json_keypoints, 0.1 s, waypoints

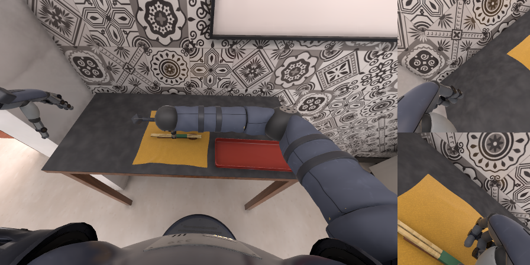R 497 122 49, 0 0 -100, 100 3 0, 14, tips 17 26 107, 17 67 108, 6 43 74, -10 41 66, -22 39 59. L 406 466 203, 0 0 -100, -100 0 0, 96, tips 15 12 123, 21 -106 124, 4 -106 125, -13 -107 122, -28 -104 102. Base. Head 3 53. Camera 124 4 545, 60 3 -80, 5 -100 0
{"right": {"points": [496.8, 122.3, 168.6, 479.9, 121.8, 48.6, 514.3, 122.9, 48.7], "thumb": [17.0, 25.8, 106.8], "index": [17.1, 67.3, 108.0], "middle": [6.3, 43.1, 73.9], "ring": [-9.8, 40.6, 65.8], "little": [-21.7, 39.3, 59.3]}, "left": {"points": [406.1, 466.4, 322.9, 348.0, 466.3, 202.9, 464.0, 466.3, 202.8], "thumb": [15.0, 12.0, 123.1], "index": [21.1, -105.7, 124.2], "middle": [4.0, -106.2, 125.3], "ring": [-12.6, -106.9, 121.5], "little": [-28.1, -104.4, 102.2]}, "base": [0.0, 0.0, 0.000], "head": [0.052, 0.930]}

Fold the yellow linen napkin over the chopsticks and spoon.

{"right": {"points": [497.0, 122.6, 172.0, 479.7, 121.9, 52.0, 514.4, 123.0, 52.0], "thumb": [16.9, 25.8, 106.8], "index": [17.0, 67.9, 107.9], "middle": [6.3, 43.2, 74.1], "little": [-21.5, 39.3, 59.5]}, "left": {"points": [406.1, 466.7, 322.5, 348.1, 466.7, 202.5, 464.1, 466.7, 202.5]}, "base": [-0.2, 0.0, 0.001]}
